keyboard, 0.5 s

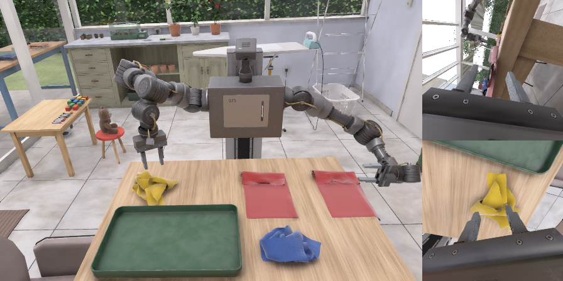R -240 602 945, 0 100 0, -89 0 -45, 51. L 616 753 1050, -99 -11 -5, -11 99 0, 57. Base. Camera 756, -2 48 88, 100 4 0

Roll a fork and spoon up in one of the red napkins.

L> f6
